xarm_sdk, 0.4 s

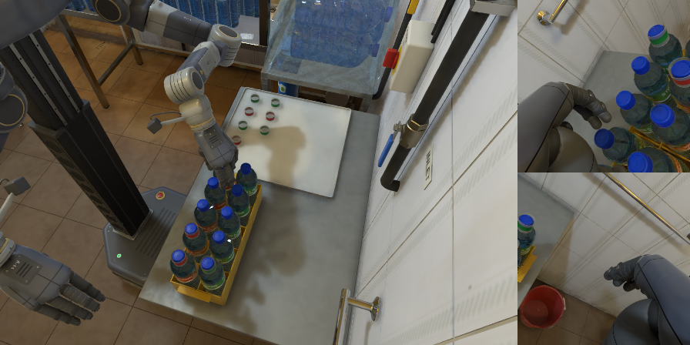R 400 -431 358, 0 0 -100, 100 0 0, 96, tips 15 -12 123, 21 106 124, 4 106 125, -13 107 122, -28 104 102. L 493 -54 265, 0 -1 -100, -88 48 -1, 50, tips 15 -14 124, 24 -79 125, 7 -79 126, -10 -40 66, -21 -39 59. Base. Camera 790 -457 995, -23 51 -83, 92 40 -1
right.set_servo_cartesian([399.7, -430.8, 357.6, -179.9, -0.2, 90.0])
right.set_gripper_position(850)
right.move_thumb(14.9, -12.0, 123.1)
right.move_index(21.1, 105.6, 124.2)
right.move_middle(3.9, 106.3, 125.3)
right.move_ring(-12.5, 106.7, 121.6)
right.move_little(-28.1, 104.4, 102.2)
left.set_servo_cartesian([493.2, -54.0, 265.1, -179.6, -0.2, -118.4])
left.set_gripper_position(441)
left.move_thumb(14.8, -14.3, 124.4)
left.move_index(23.6, -79.0, 125.4)
left.move_middle(6.8, -79.3, 125.6)
left.move_ring(-9.6, -39.9, 65.9)
left.move_little(-21.4, -39.0, 59.5)
base.move(0.0, 0.0, 0.0)

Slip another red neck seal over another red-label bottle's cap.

right.set_servo_cartesian([399.8, -430.6, 357.8, -179.9, -0.1, 90.0])
left.set_servo_cartesian([459.3, 40.7, 254.9, -180.3, -0.1, -107.5])
left.set_gripper_position(443)
left.move_thumb(14.9, -14.1, 124.4)
left.move_index(23.9, -78.6, 125.4)
left.move_middle(6.8, -79.2, 125.6)
left.move_ring(-9.7, -40.5, 65.6)
left.move_little(-21.2, -39.0, 59.3)
base.move(0.0, -0.1, 0.0)
